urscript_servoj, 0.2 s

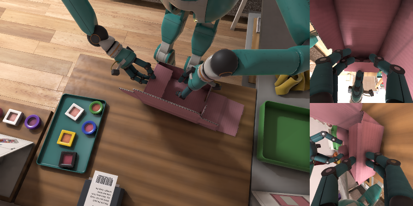R joints 113 49 -126 102 -138 -21 30, 459 18 68, 0 83 -56, 16 -56 -81, 22, tips 0 -22 146, 12 18 145, -12 18 145. L joints 60 63 -40 114 -94 76 61, 448 148 88, 4 -42 -91, 100 9 0, 38, tips 0 27 145, 12 -32 146, -12 -23 146. Torso joints 442. Base. Camera 822 241 817, -34 -19 -92, -46 89 -1
servoj([1.9775, 0.8549, -2.2045, 1.7738, -2.4115, -0.3688, 0.5290]) # right
rq_move(210) # right
set_thumb([0.000, -0.022, 0.146]) # right
set_index([0.012, 0.018, 0.145]) # right
set_middle([-0.012, 0.018, 0.145]) # right
servoj([1.0472, 1.1026, -0.6952, 1.9883, -1.6329, 1.3335, 1.0661]) # left
rq_move(179) # left
set_thumb([0.000, 0.027, 0.145]) # left
set_index([0.012, -0.032, 0.146]) # left
set_middle([-0.012, -0.023, 0.146]) # left
set_torso([0.442])
set_base([0.000, 0.000, 0.0000])

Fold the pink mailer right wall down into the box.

servoj([1.9721, 0.8435, -2.2068, 1.7665, -2.4112, -0.3599, 0.5299]) # right
rq_move(241) # right
set_thumb([0.000, -0.014, 0.144]) # right
set_middle([-0.012, 0.017, 0.145]) # right
servoj([0.8827, 1.2606, -0.5302, 1.9692, -1.4136, 1.2428, 0.8418]) # left
rq_move(155) # left
set_thumb([0.000, 0.033, 0.145]) # left
set_middle([-0.012, -0.033, 0.146]) # left
